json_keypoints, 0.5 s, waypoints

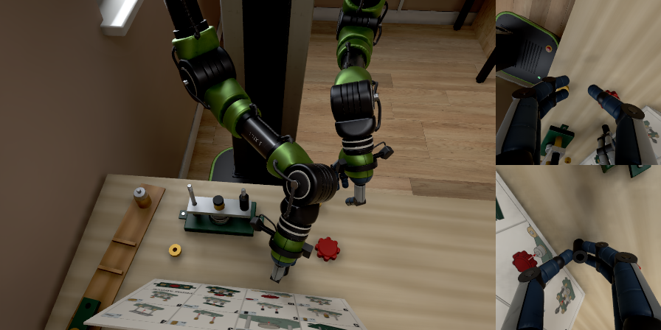R 531 88 796, 0 -1 -100, -92 38 0, 12, tips 0 -15 145, 12 14 146, -12 15 147. L 359 220 838, 0 0 -100, 93 38 0, 28, tips 0 23 145, 12 -22 146, -12 -22 147. Base. Camera 817 53 1542, -59 -8 -80, -10 99 -2
{"right": {"points": [530.8, 88.7, 916.1, 545.5, 81.9, 796.1, 515.8, 94.1, 796.0], "thumb": [0.0, -14.9, 144.5], "index": [11.5, 13.7, 145.8], "middle": [-11.5, 14.9, 146.5]}, "left": {"points": [359.2, 219.5, 958.2, 381.4, 228.8, 838.3, 337.2, 210.9, 838.2], "thumb": [0.0, 23.1, 145.3], "index": [11.5, -21.7, 146.2], "middle": [-11.5, -21.8, 146.7]}, "base": [0.0, 0.0, 0.000]}

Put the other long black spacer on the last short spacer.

{"right": {"points": [493.7, 17.2, 983.6, 501.4, 13.1, 863.5, 482.9, 20.7, 863.7], "thumb": [0.0, -6.1, 141.2], "index": [11.5, 6.9, 143.8], "middle": [-11.5, 7.0, 143.2]}, "left": {"thumb": [0.0, 23.1, 145.2], "index": [11.5, -21.1, 146.1], "middle": [-11.5, -21.7, 146.7]}}
